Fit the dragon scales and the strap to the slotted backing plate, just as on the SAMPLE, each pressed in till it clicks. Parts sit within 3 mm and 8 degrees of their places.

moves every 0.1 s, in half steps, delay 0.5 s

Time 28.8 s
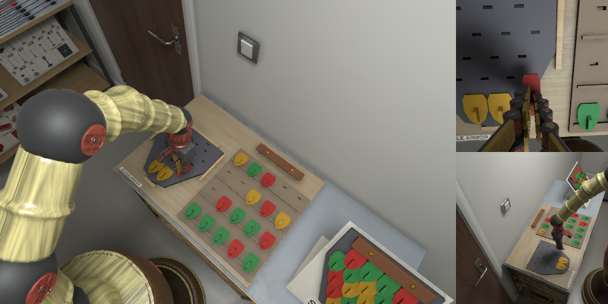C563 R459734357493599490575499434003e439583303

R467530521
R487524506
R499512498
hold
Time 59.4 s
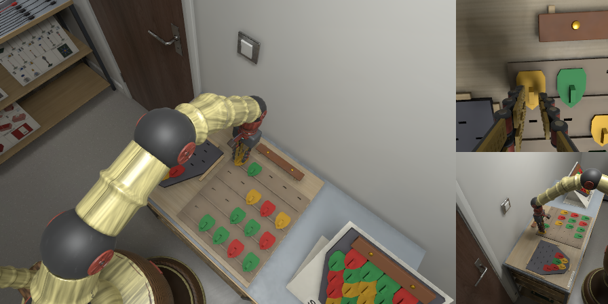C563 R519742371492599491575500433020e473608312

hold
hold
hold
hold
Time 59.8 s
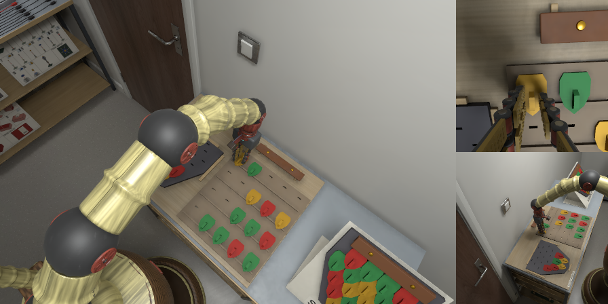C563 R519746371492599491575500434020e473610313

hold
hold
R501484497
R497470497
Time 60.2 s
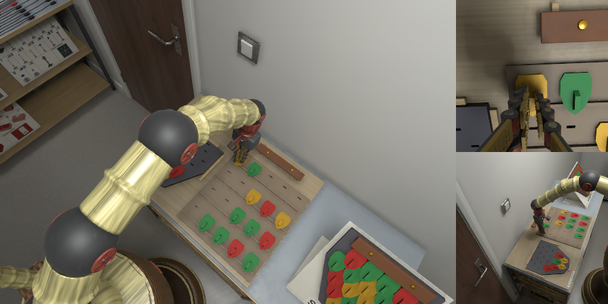C563 R519746371492599491575500434007e473610313

R483448499
R462440500
R432450505
R403474506
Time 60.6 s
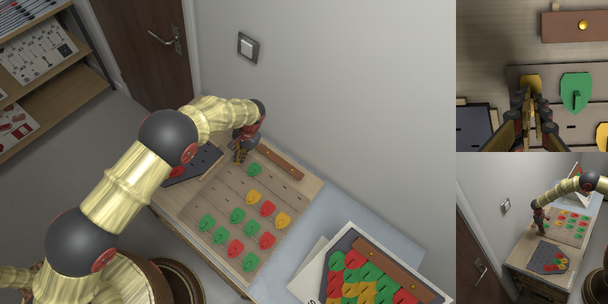C563 R519745371492599491575500434003e473610313

R389488508
R387494509
R389496506
R389496506501502502500
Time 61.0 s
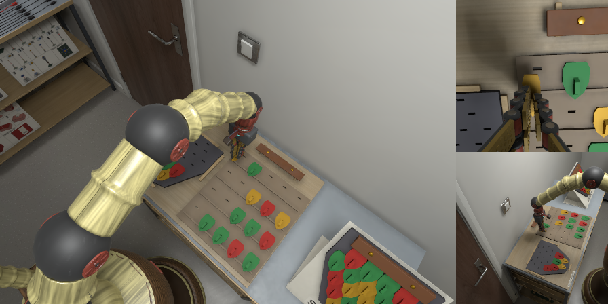C563 R512735371493599491575500434003e467601310

R389496506
R389498506
R389498508
R391502508
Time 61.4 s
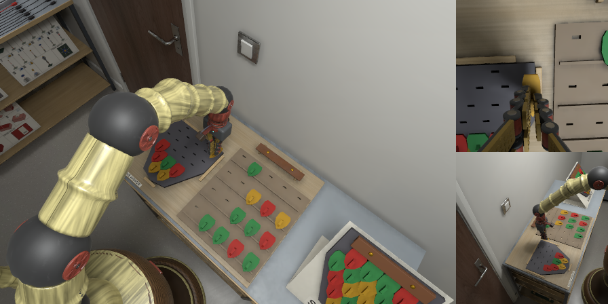C563 R488735374493599490575499434003e455595311

R401514507
R418526505
R451528503
R483526499
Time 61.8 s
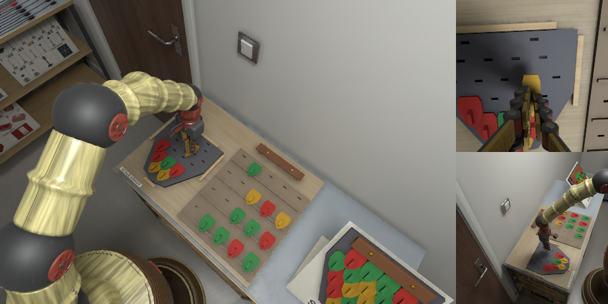C563 R462735377493599491575499433003e443591312

R499514496
hold
hold
hold
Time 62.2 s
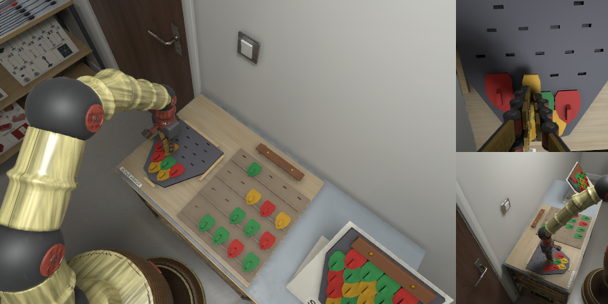C563 R447739378493599490575499434003e434593315

R501498497
R501502497
R501504497
R501506497
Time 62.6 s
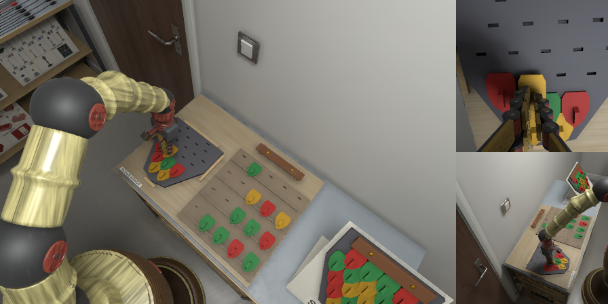C563 R447742378492599491575500433005e435594316

R501508497
R499508498
R499508498499500503500
R501508496497500503500
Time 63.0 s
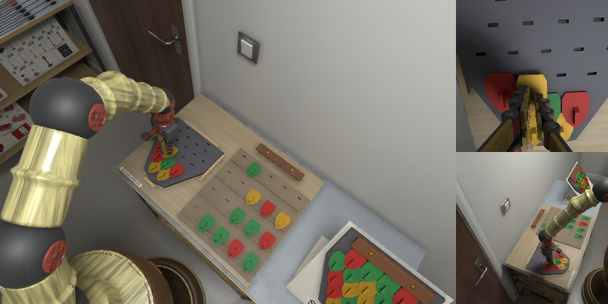C563 R447743378492599491575500433007e435595317

R501508496497500503500
R499512496497500503500
R498516494
Re507516523
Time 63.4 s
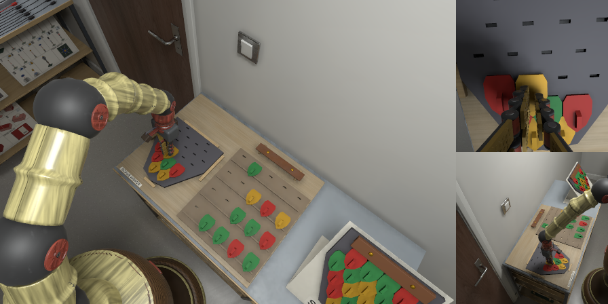C563 R447745378491599490575500434007e435596318

hold
hold
R499506496501500497513
R499498496503500497500
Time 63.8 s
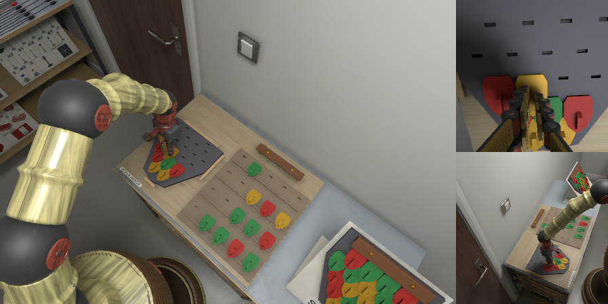C563 R447745378490599490575500434007e436597319

R499496496503500497500
hold
hold
hold
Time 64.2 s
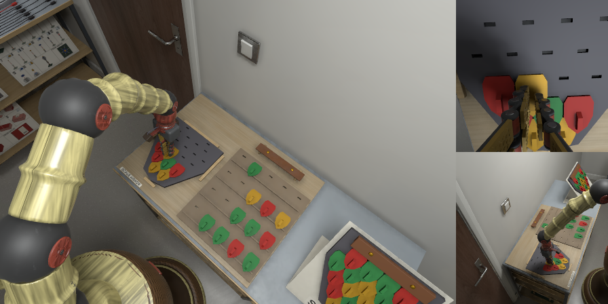C563 R447745378491599490575500434007e436597319

hold
hold
R501484496
R506470492
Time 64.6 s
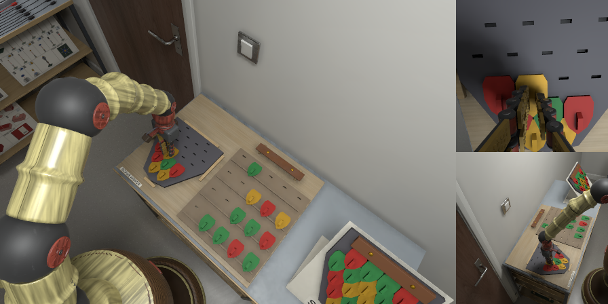C563 R447745378492599491575500433019e435596318

R531456479
R557456463
R583468450
R597484442
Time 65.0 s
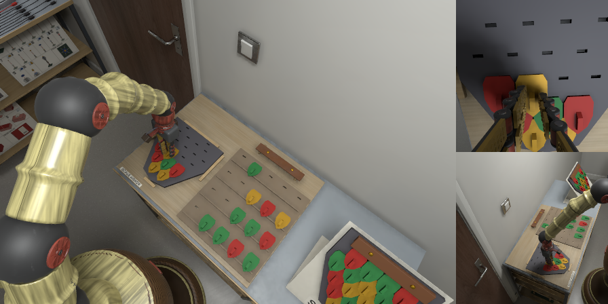C563 R447745378492599491575500434020e435595318

R603494442
R602496440
R601496440
R602496440
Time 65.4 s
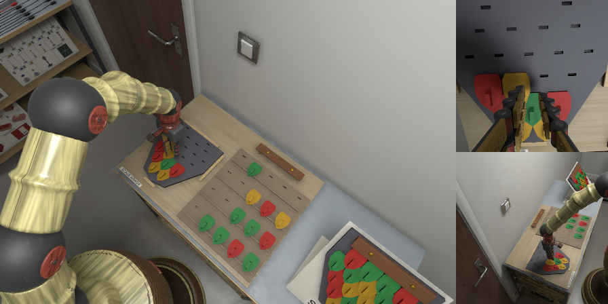C563 R458737372492599491575500434020e440589311

R602498440
R602498440
R602498440
R602496440
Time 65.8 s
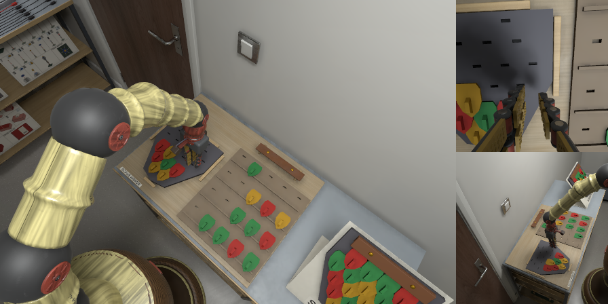C563 R479737360491599491575501433020e451588305

R602498440
R601500440
R595506444
R583512450
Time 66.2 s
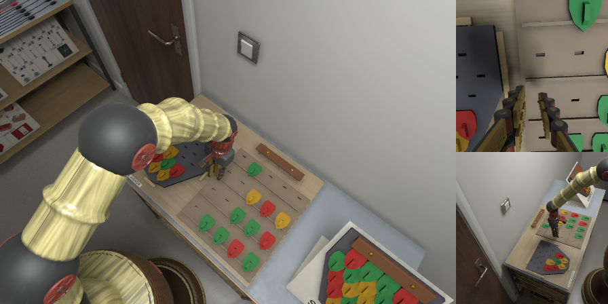C563 R501737347491599491575501433020e463589298

R554520466
R524522484
R505514496
hold
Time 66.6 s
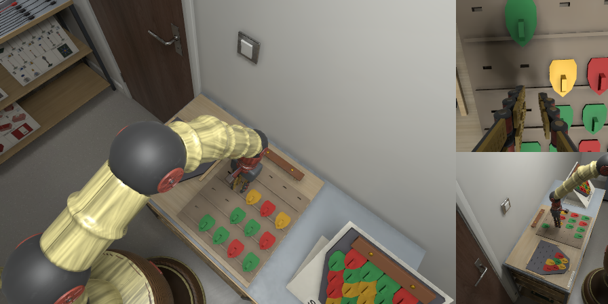C563 R524738334491599492575501433020e474592292

hold
hold
hold
hold
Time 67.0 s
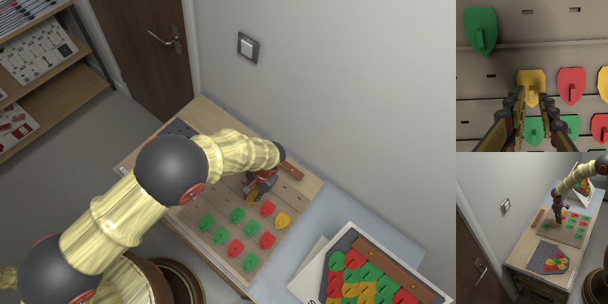C563 R529742330491599491575500434020e479596291

hold
R497498499
hold
R497496499
hold
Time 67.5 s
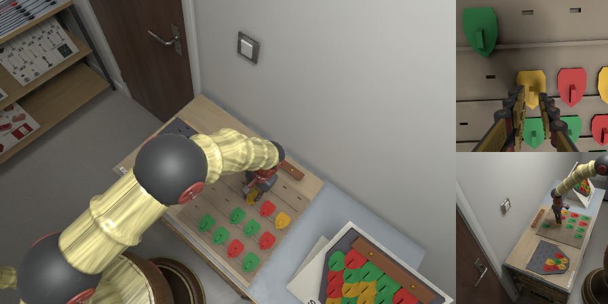C563 R529742330492599491575500434020e479595291

hold
R500506500
R502516499
R502520499
R499514498500500500480
R499506498
hold
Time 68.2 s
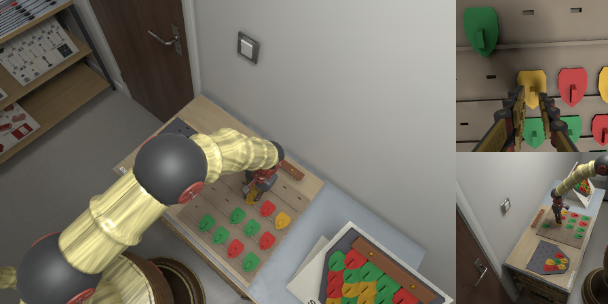C563 R529743331492599491575500434020e479596291

R499498498
hold
hold
hold
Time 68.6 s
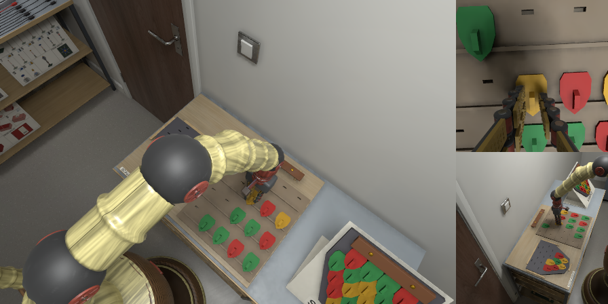C563 R529746331492599491575500434020e480598292

hold
hold
R497484499
R496470499
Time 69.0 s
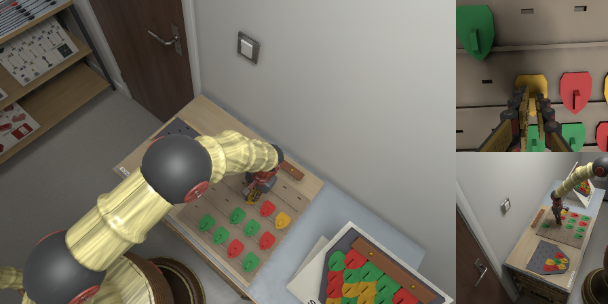C563 R529746331492599491575500434008e480598292

R485450507
R469442514
R440452530
R413472543
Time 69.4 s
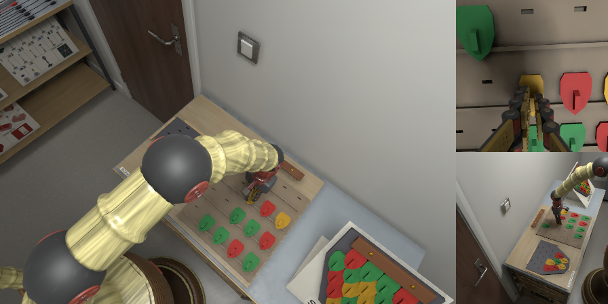C563 R529744331492599491575500434004e480598292

R400490549
R401496551
R401498551
R403496550
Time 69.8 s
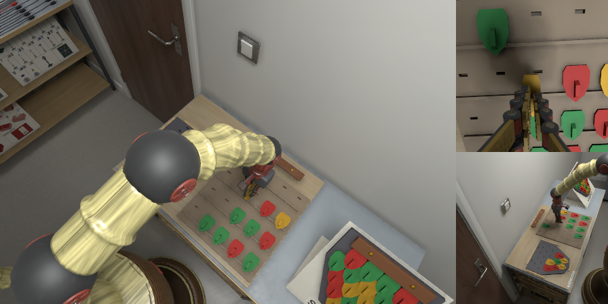C563 R521735335493599491575500434003e473591291

R402496548
R402496548
R403496550
R403498550
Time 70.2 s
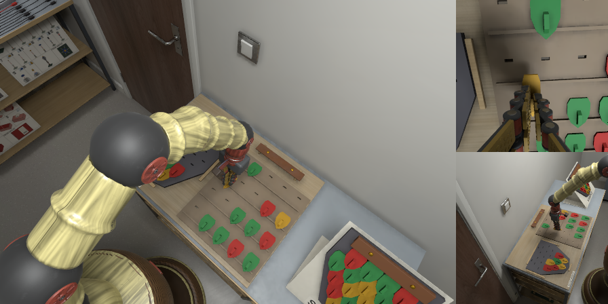C563 R500734347493599490575499434003e462588297

R402500548
R404504548
R413514543
R429526535
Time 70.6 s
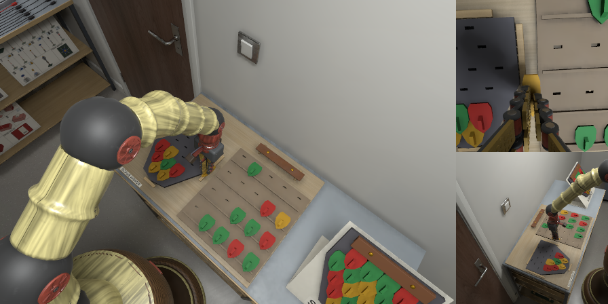C563 R479734358493599490575499434003e451587302

R458530520
R485526507
R499514498
hold
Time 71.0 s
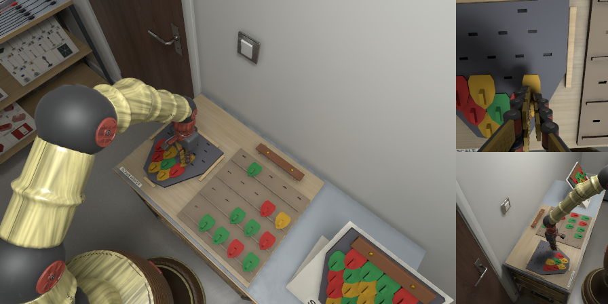C563 R460737368493599490575499434003e442588308

hold
hold
hold
R502500499
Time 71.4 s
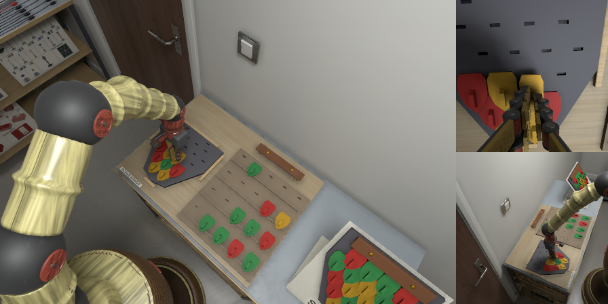C563 R456742370492599490575500434005e440592312

R502504499
R501508497
R501508497
R501508497500500500500
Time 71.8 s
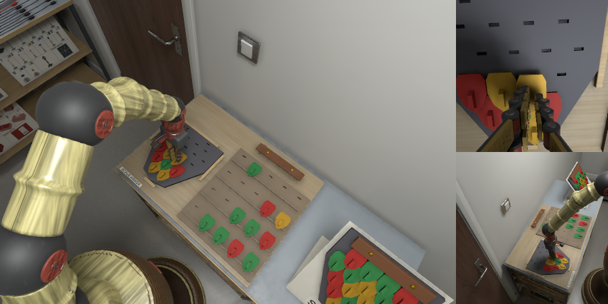C563 R456742370492599491575500434006e440592312

R499506498498500501500
R499508498497500503500
R501508497
R501512496497500503500
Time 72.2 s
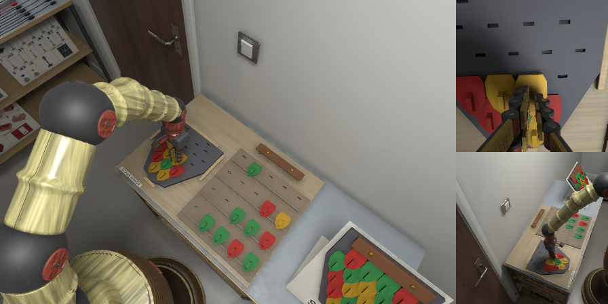C563 R457744370492599491575500434007e440593313

R499516496
hold
hold
R499504498502500499513
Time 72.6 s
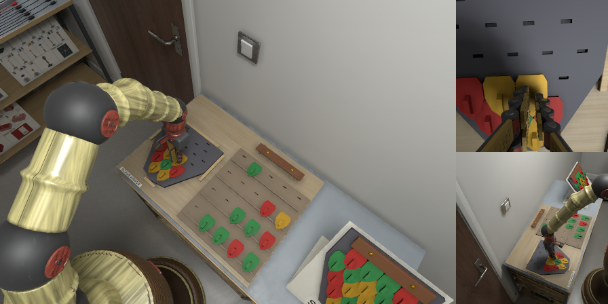C563 R457745370491599489575500434007e441595315

R499496498505500496500
hold
hold
hold
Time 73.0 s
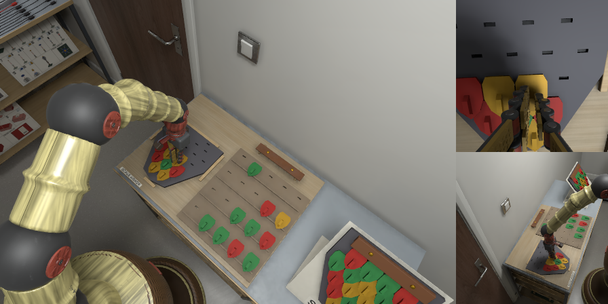C563 R457745370490599489575500433007e441596315

R500496494
hold
hold
hold
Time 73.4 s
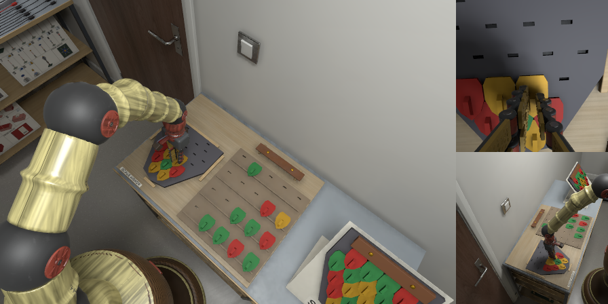C563 R457745371492599491575500433017e441594314

hold
hold
hold
R501498496
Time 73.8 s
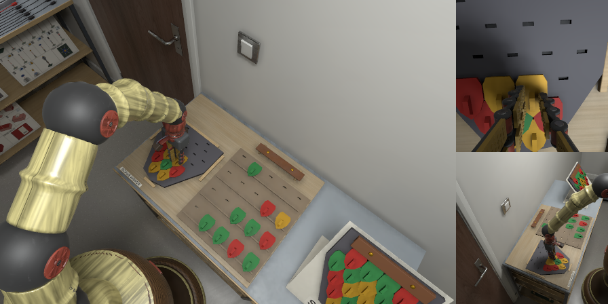C563 R457745370492599491575500433020e441594314

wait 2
R501486496
R504472492
R526458483
R551456469
R576466455
R590482446
R595492444
R595496444
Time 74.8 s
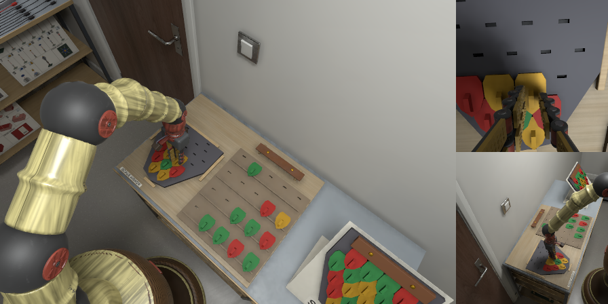C563 R457742369492599491575500434020e441591311

R595496442
R594496440
R594496440
R595498442
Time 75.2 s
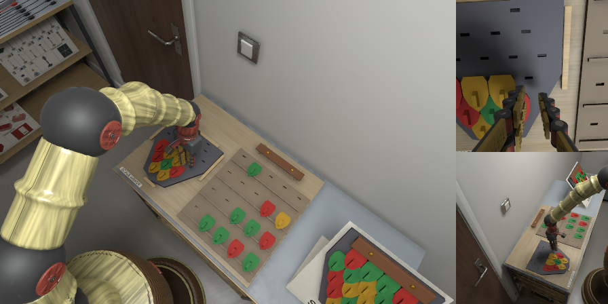C563 R476737358491599491575501433020e450588304

R595498444
R597496444
R597496442
R595498442
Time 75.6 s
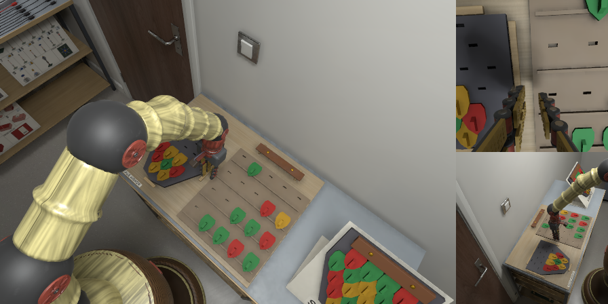C563 R494736348491599491575501433020e460588298

R595498442
R593500443
R586506447
R574514455
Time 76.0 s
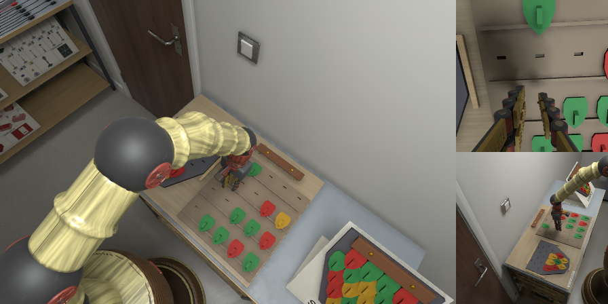C563 R516736335491599491575501433020e470590291

R546520473
R519520488
R501512497
hold
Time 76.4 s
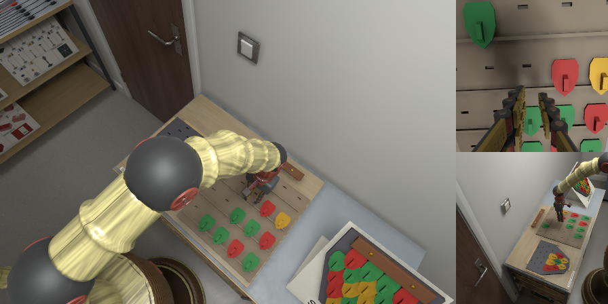C563 R533737324491599491575501433020e481594286

hold
hold
R497498499
hold
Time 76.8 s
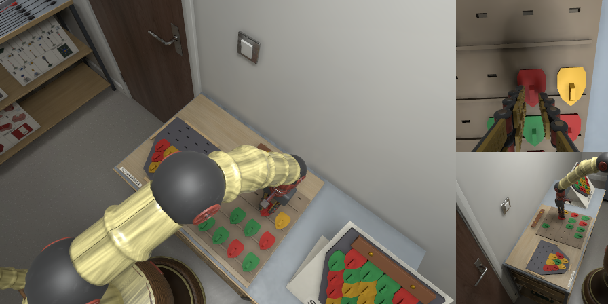C563 R542741319491599491575501433020e486598285

hold
R496498501
hold
hold
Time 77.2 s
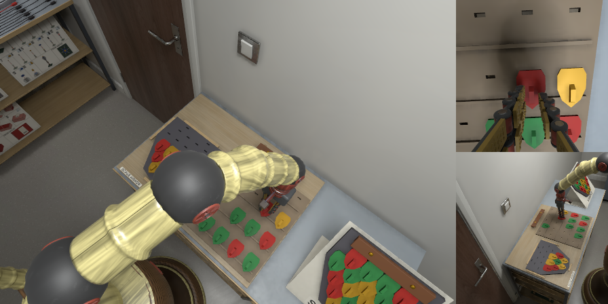C563 R542742319492599491575500433020e485597285

hold
R500504500500498500500
R502514499
R500518500
R499514498500500500480
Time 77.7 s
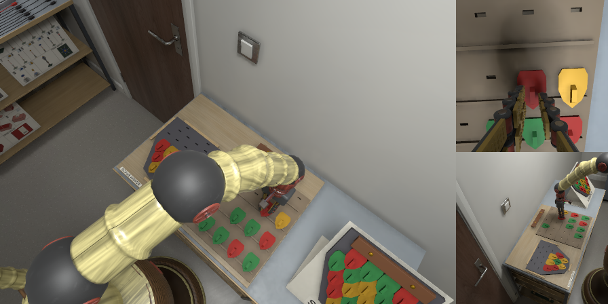C563 R542742319492599491575500433020e485598285

R497506499
R497500499
R497498499
hold
hold
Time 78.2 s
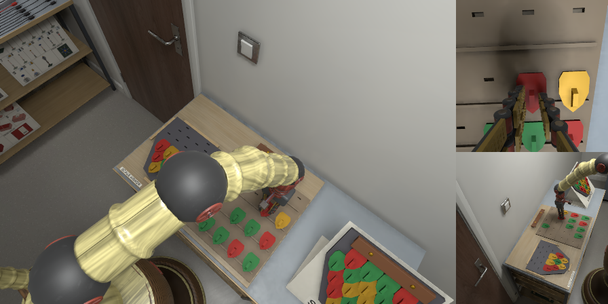C563 R542745320492599491575500434020e487600286

hold
hold
hold
hold
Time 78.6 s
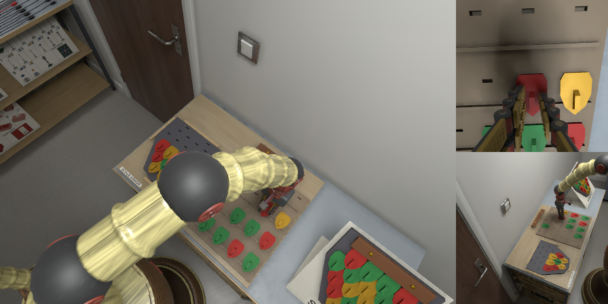C563 R542746319492599491575500434017e487600286

R500484500
R496468501
R482448508
R459442517
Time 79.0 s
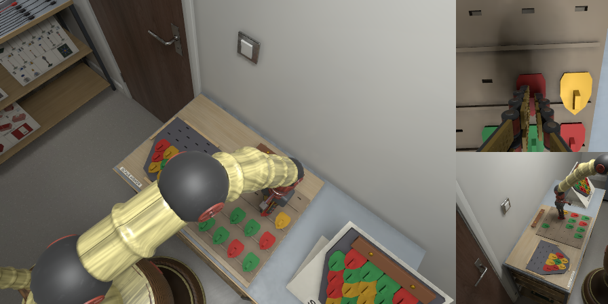C563 R542746319492599491575500434005e487600286

R431454535
R408474546
R398490554
R398496556
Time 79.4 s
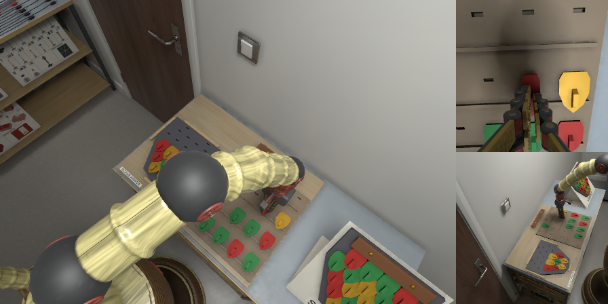C563 R542742320492599491575500434003e484597285

R398498554
R397498552
R397496552
R397496552
